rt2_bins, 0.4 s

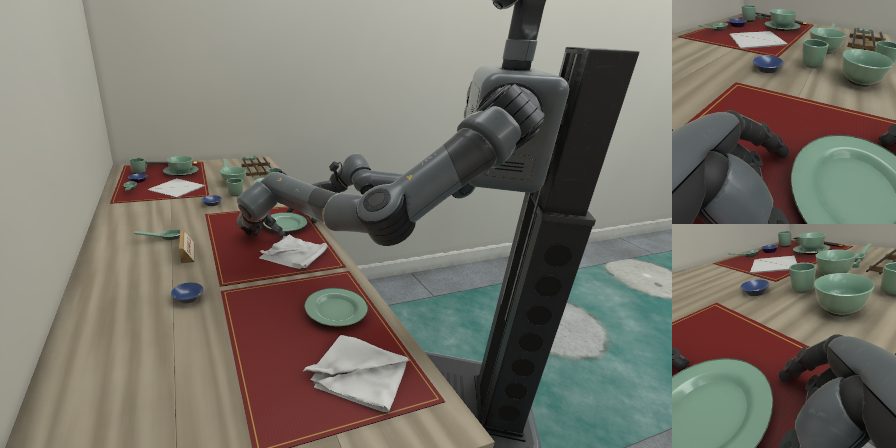R 568 -78 796, 29 56 -78, 84 -54 -7, 61, tips 17 -6 124, 28 98 125, 6 44 75, -13 40 66. L 637 56 796, -28 -56 -78, -93 36 8, 61, tips 17 6 123, 28 -98 124, 6 -44 75, -13 -41 67. Base. Camera 229 1060 1319, 18 -89 -42, -97 -22 5

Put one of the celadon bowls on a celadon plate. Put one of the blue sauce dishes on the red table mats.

0 128 128 136 128 128 128 93 128 128 128 128 128 128 128 128 128 128 128 128 128 128 137 128 128 128 92 128 128 128 128 129 129 128 128 128 128 128 128 128 128 128
